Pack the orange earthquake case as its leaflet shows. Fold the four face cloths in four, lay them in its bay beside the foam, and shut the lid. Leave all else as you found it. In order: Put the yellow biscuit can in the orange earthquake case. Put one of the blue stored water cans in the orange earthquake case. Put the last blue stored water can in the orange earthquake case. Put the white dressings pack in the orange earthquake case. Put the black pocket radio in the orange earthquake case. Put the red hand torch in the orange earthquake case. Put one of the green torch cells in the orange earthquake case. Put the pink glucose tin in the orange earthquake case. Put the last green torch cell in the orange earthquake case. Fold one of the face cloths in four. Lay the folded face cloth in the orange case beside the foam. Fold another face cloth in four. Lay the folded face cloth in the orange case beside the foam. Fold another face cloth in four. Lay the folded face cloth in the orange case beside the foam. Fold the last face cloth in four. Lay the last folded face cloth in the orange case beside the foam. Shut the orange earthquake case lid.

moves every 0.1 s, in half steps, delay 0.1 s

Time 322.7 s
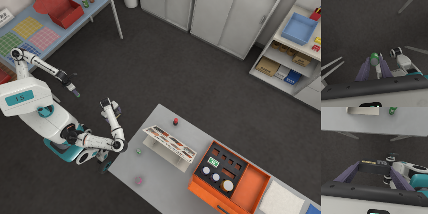C566 R402866393500600500435500424104e429806323 L318866446500600500570500429032e253773475

B508500499
B515500500
B522500501
B528500500
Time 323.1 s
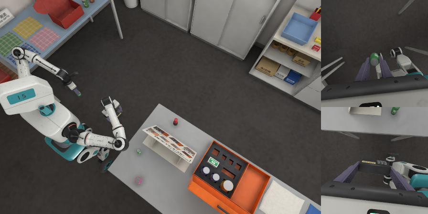C566 R405866396500600500435500424104e431806325 L320866450500600500570500429032e255773477

B534500500
B540500500
B545500500
B550500500
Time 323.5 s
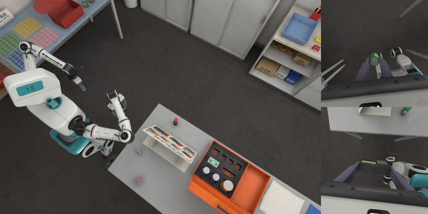C566 R414866409500600500435500424104e440806337 L330866462500600500570500429032e263773489

B555500500
B559500500
B562500500
L502498500500502500500 B566500500
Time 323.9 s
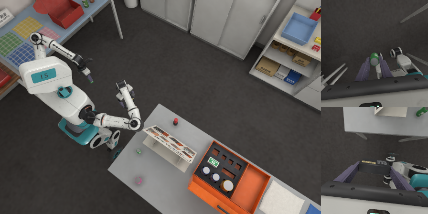C566 R429866429500600500435500424104e454806356 L344866483500600500570500429032e277773508

B568500500
L500500500 B570500500
B571500500
B572500500
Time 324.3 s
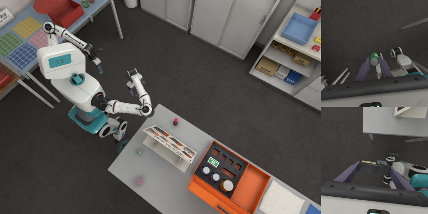C566 R447866454500600500435500424104e471806381 L362866507500600500569500428032e295773532

B572500500
B571500500
B570500500
B568500500
